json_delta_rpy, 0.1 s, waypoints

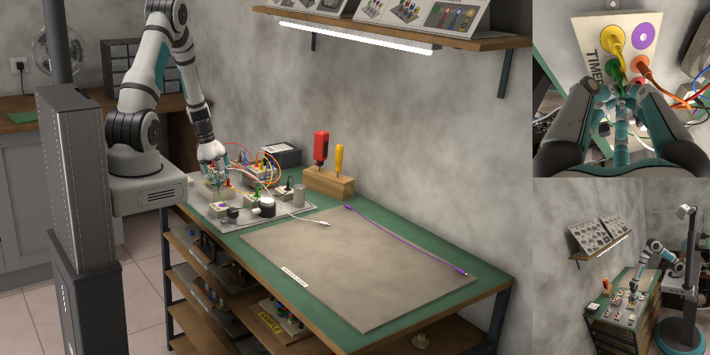R 444 260 83, 20 -21 -96, 52 -81 29, 4, tips 0 -14 142, 10 -3 146, 5 7 143, -5 7 142, -11 -3 145. Base. Camera -358 -1290 817, 50 78 -38, 85 -53 2

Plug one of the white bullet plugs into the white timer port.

{"arm": {"position": {"x": -1.1, "y": -1.7, "z": -14.0}, "rotation": {"roll": -1.5, "pitch": 0.3, "yaw": 0.0}, "grip": 0.19, "thumb": {"thumb_x": 0.0, "thumb_y": 24.8, "thumb_z": -19.0}, "index": {"index_x": -42.1, "index_y": 13.7, "index_z": -46.0}, "middle": {"middle_x": -22.9, "middle_y": -31.2, "middle_z": -39.0}, "ring": {"ring_x": 21.7, "ring_y": -30.3, "ring_z": -37.0}, "little": {"little_x": 40.0, "little_y": 12.5, "little_z": -42.0}}, "base": {"forward": 0.1, "left": 0.0, "turn_left": 0.0}}
